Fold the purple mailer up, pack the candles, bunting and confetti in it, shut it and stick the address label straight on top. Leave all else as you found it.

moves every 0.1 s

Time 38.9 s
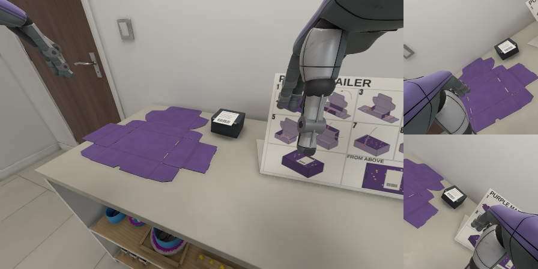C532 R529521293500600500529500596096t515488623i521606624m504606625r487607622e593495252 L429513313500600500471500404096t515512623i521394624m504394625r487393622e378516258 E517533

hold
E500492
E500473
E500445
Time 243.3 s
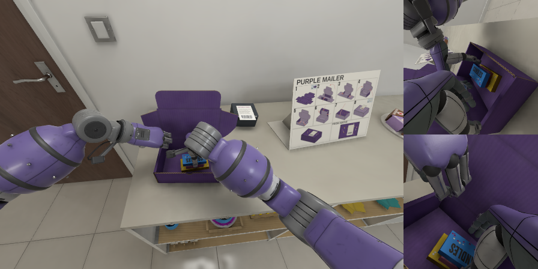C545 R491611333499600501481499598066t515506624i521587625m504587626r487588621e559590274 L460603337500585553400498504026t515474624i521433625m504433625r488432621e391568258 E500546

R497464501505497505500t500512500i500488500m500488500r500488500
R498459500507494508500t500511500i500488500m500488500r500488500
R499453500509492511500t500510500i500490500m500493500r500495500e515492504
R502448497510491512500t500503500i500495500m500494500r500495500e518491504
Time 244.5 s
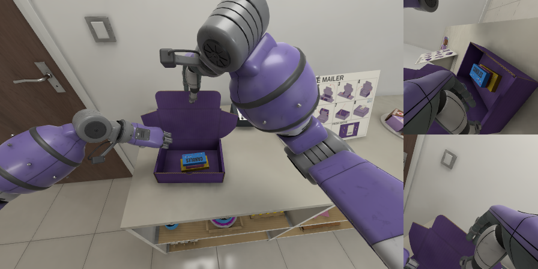C545 R490550341487597520479478595031t515524624i521570625m504570625r487572621e559562295 L460603337500585553400498504026t515474624i521433625m504433625r488432621e391568258 E500546

R479481533495512488500e477435524
R487490521498507493500e485461511
R496497507500502498500
hold
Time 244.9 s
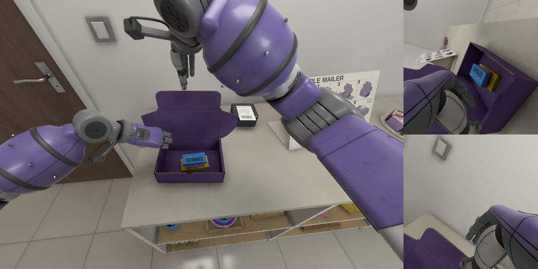C545 R486546348497598517486483597034t515523624i521571625m504571625r487572621e553544302 L460603337500585553400498504026t515474624i521433625m504433625r488432621e391568258 E500546

R501501500500500500500
R500500501
hold
R500502501 L500503501501499500500
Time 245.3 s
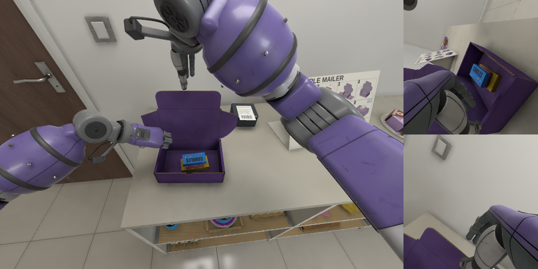C545 R486546349498599517486483597034t515523624i521571625m504571625r487572621e553544302 L460603337500585553400498503026t515474624i521433625m504433625r488432621e391568258 E500546

R499513506e507500500 L500517502506499500500
R499525512e513498500 L500532502511500500500
R500528510e514500499 L500537500514500500500
R501526505e510506497 L500534497514500500500
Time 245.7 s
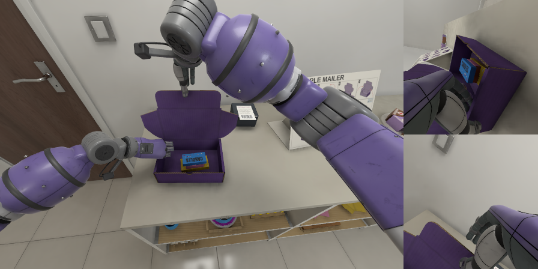C545 R486556352498599517486483597034t515523624i521571625m504571625r487572621e557544301 L460616338500575566400498502026t515474624i521433625m504433625r488432621e391572252 E500546

R500523502e505510497 L500528495512500500500
R500518501 L500521495509500500500
R500510500 L500512496505500500500
R500502500
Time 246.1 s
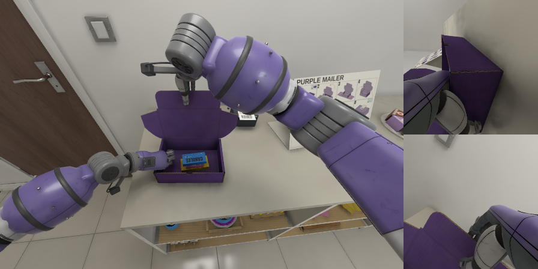C545 R486562353498599517486483597034t515523624i521571625m504571625r487572621e558547300 L460623337500567574400498502026t515474624i521433625m504433625r488432621e391576246 E500546

hold
Rt500503500i500498500m500497500r500497500 Lt500498500i500503500m500503500r500502500
Rt500505500i500495500m500495500r500495500 Lt500496500i500505500m500505500r500504500
Rm500495500 Li500505500m500505500
Rt500504500i500495500m500495500r500495500 Lt500496500i500505500m500505500r500504500
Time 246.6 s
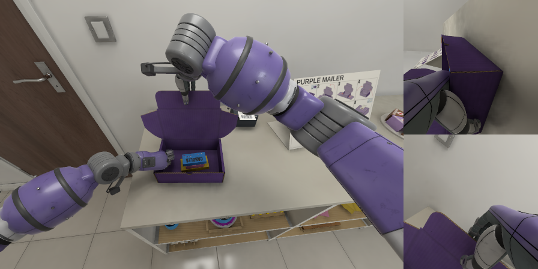C545 R486562353498599517486483597026t515527624i521567625m504567626r487567621e558548300 L460623336500567574400498502018t515471624i521437625m504437625r488435621e391576246 E500546

Rt500504500i500495500m500495500r500495500 Lt500496500i500505500m500505500r500504500
Rt500504500i500495500m500495500r500495500 Li500505500m500505500r500504500
Rt500504500i500495500m500495500r500495500 Lt500496500i500505500m500505500r500504500
Rt500504500i500495500m500495500r500495500 Lt500501500i500506500m500505500r500504500
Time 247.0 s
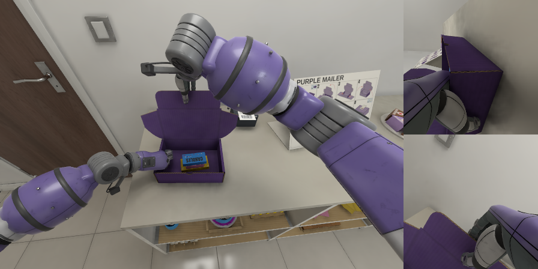C545 R486562353498599517486483597016t515531624i521562625m504562626r487562621e558548300 L460623336500567574400498502010t515468624i521442626m504443625r488440621e391576246 E500546

Rt500504500i500495500m500495500r500495500 Li500506500m500505500r500504500
Rt500504500i500495500m500494500r500495500 Lt500499500i500502500m500501500r500505500
Rt500504500i500495500m500494500r500495500 Lt501483495i500507497m500502498r500508500
Rt500504500i500495500m500494500r500495500 Lt503469487i499513493m501506495
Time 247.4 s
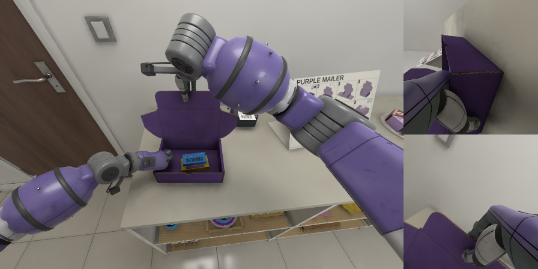C545 R486562353498599517486483597004t515536624i521555626m504554626r487555622e558548300 L460623336500567574400498502005t515466624i521446626m504446625r488447622e391576246 E500546

Rt500504500i500494500r500495500 Lt505462481i498519490m501510494
Rt500505500 Lt504465482i498519490r501506497
Rt500507498i499495498m500498499r500494500 Lr501508496
Rt502521491i498488494m500494496
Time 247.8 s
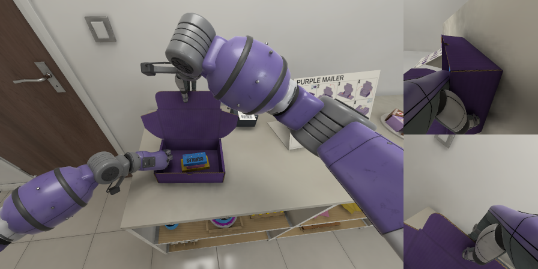C545 R486562353498599517486483597000t515538625i521553626m504551626r487550622e558547300 L460623336500567574400497502003t516464624i523446625m505446624r487447622e391576246 E500546

Rt504533482i498481489m500490494 Lr501507497
Rt505535481i498479489m501490494r502493497
Ri499478489m501489494r502492496
Rt504534482
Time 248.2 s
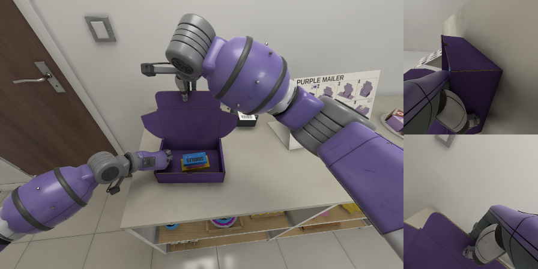C545 R486562353498599517485483597000t516540624i521552625m504551625r487549622e558548300 L460623336500567574400497502003t516464624i523446625m505446624r488447622e391576246 E500546

hold
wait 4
R499499501 Lt504466483i497520490m500509496r501508496
hold
hold
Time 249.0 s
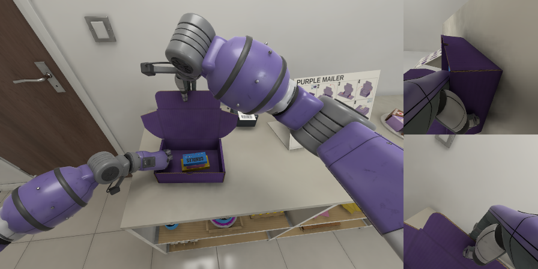C545 R486562353498599517485483597000t516540624i520552625m503550625r487548622e558547300 L460623336500567574400497502003t516464624i521446625m505446624r487447622e391576246 E500546

hold
R500500497508501501500
R501501494516501502500
R501502493518500503500
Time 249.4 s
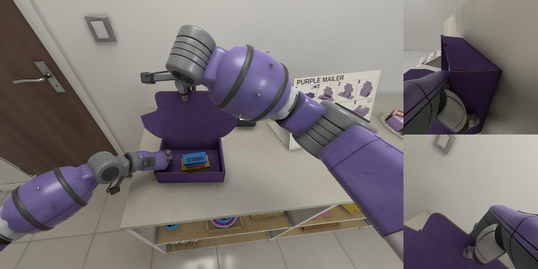C545 R486562352496596529486471595000t515540624i520552625m503550625r487549622e561550299 L460623336500567574400497502003t515464624i520446625m504446625r487447622e391576246 E500546

R501502493518500503500 L500500500
R500502493518501503500
R500502493518501503500e510512494
R500503493518500503500t503534482m502490495r502491495e509511494
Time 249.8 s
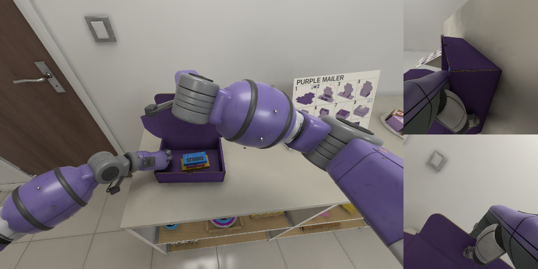C545 R486562350492584553488446583000t515540624i520552625m503550625r487549623e566556297 L460623337500567574400497502003t515464624i520446625m504446625r487447622e391576246 E500546

R501504492518500503500e508514492 Lt504466483r502509495
R501505492518501503500e506516491
R501507492518501503500e505516491
R501509492518500503500e505517491
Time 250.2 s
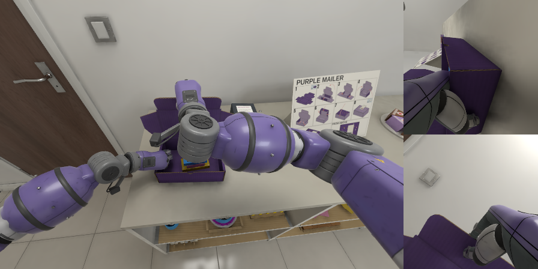C545 R486563347490570571490428569000t515540624i520552625m503551625r486549622e569562293 L460623337500567574400497502003t515464624i520446625m504446625r488447622e391576246 E500546

R501510491519500503500e504518490 Lr501508496
R501512492519501503500e502518490
R501515494518501504500e500517490
R501517496518500504500
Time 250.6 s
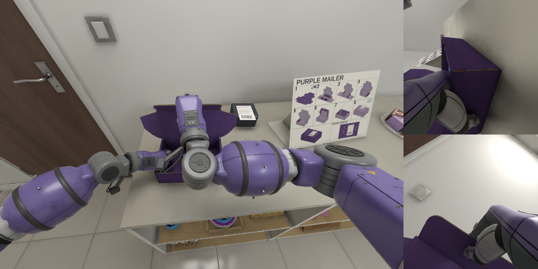C545 R486566343487543589493410543000t514540624i520552625m503551626r485550623e570569290 L460623337500567574400497502003t516464624i520446625m504446625r488447622e391576246 E500546

R501518500518500503500t504533482m502489494r504489494
R501519506517501503500
R500520511517501503500
R500521515515500503500e487508499
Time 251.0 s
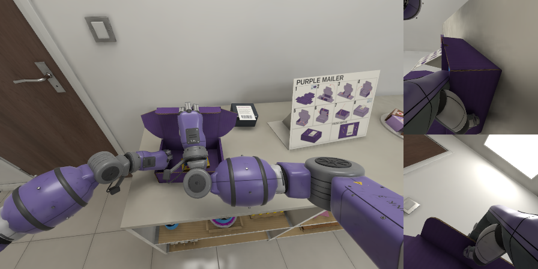C545 R486571345486516598497401516000t515540624i520552625m505552626r486551623e568575286 L460623337500567574400497502003t516464624i520446625m504446625r488447622e391576246 E500546

R500519516512500503500
R500507507500500501500
R501495497488500499500i499480490r503489494
R501488493483500499500
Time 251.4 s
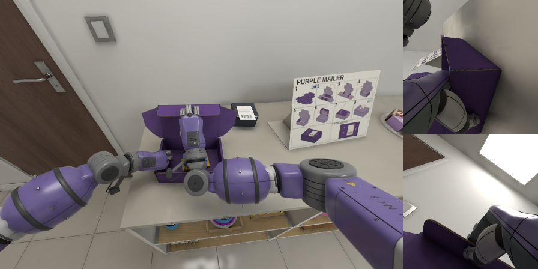C545 R486573347486513598498401513000t515539624i520551625m505551625r487550622e567575286 L460623336500567574400497502003t516464624i520446625m504446625r488447622e391576246 E500546

R500487494482500498500
R500487497482500498500i499481491m500490495r501491495e507489505 Li499519491m500508497
R500488499482500498500e503487507
R500488500482500498500e501488507
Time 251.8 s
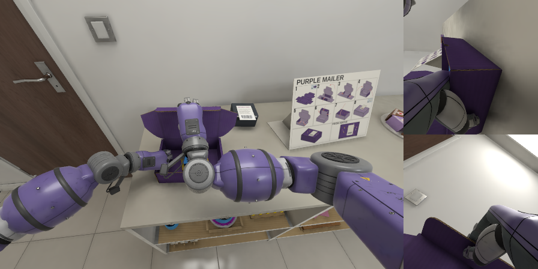C545 R486568344487539591494408539000t515539624i520551625m506551625r487550622e570571288 L460623337500567574400497502003t516464624i523446625m504446625r488447621e391576246 E500546

R500489501484500498500e499490506
R500493500491500499500e499493504
hold
hold
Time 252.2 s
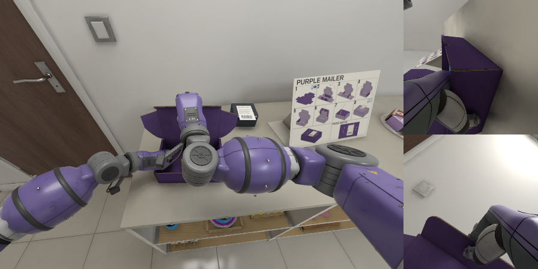C545 R486566344488553584492415552000t515539624i521552626m506551625r486550621e570568290 L460623337500567574400497502003t517465624i524446625m504446625r489447621e391576246 E500546

hold
Rt501518493i499489496m499495498r502495498 Lt501472488i495516493m501506497
Rt499500500i500499500m500499500r500499500 Lt501476490i495513494m501505498r500507496
Rt500499500i500501500m500501500r500501500 Lt500479492i497512495m501504498
